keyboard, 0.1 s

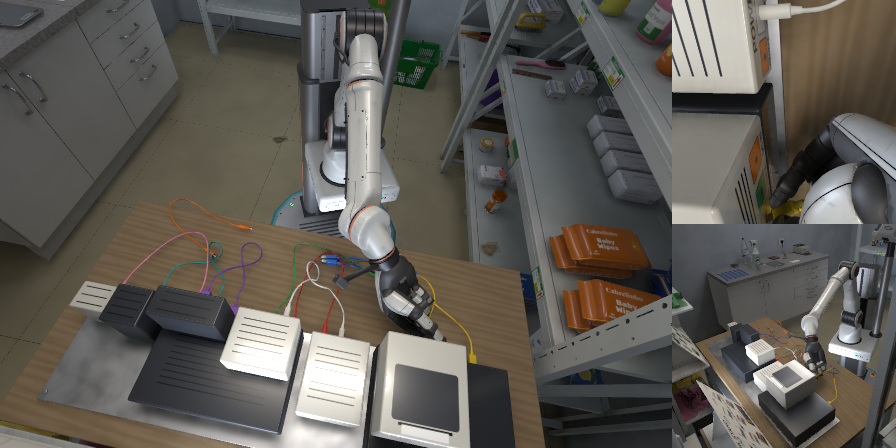R 244 701 193, 68 11 -73, 1 99 15, 0, tips 13 56 174, 27 79 178, 9 64 89, -15 61 79, -31 60 72. Base. Camera 810, 5 82 57, 100 -5 0

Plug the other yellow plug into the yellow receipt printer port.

> a1 s1 k1 l2
